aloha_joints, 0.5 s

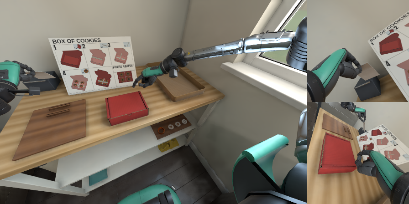R joints 134 47 -143 95 -16 29 112, 562 -155 98, 10 19 -98, 47 86 21, 0, tips 33 78 95, 29 110 121, 5 40 64, -10 38 59, -22 38 55. L joints 51 52 -42 84 -34 -19 96, 739 343 167, 86 -1 -51, -51 -2 -86, 0, tips 15 -40 123, 17 -50 125, 7 -45 63, -10 -42 56, -22 -42 51. Torso joints 227. Base. Camera 144 -30 430, 65 -27 -71, -34 -94 5
[0.893, 0.916, -0.732, 1.469, -0.597, -0.331, 1.683, 0.00, 0.015, -0.040, 0.123, 0.017, -0.050, 0.125, 0.007, -0.045, 0.063, -0.010, -0.042, 0.056, -0.022, -0.042, 0.051, 2.332, 0.827, -2.496, 1.663, -0.273, 0.510, 1.961, 0.00, 0.033, 0.078, 0.095, 0.029, 0.110, 0.121, 0.005, 0.040, 0.064, -0.010, 0.038, 0.059, -0.022, 0.038, 0.055, 0.227, 0.000, 0.000, 0.000]

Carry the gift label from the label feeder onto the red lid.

[0.656, 0.901, -0.677, 1.888, -0.707, -0.687, 1.624, 0.00, 0.016, -0.049, 0.120, 0.019, -0.040, 0.121, 0.007, -0.044, 0.063, -0.011, -0.042, 0.057, -0.021, -0.041, 0.052, 2.332, 0.827, -2.497, 1.663, -0.274, 0.509, 1.961, 0.00, 0.033, 0.078, 0.095, 0.029, 0.110, 0.122, 0.005, 0.040, 0.064, -0.010, 0.038, 0.058, -0.022, 0.038, 0.055, 0.227, 0.000, 0.000, 0.000]
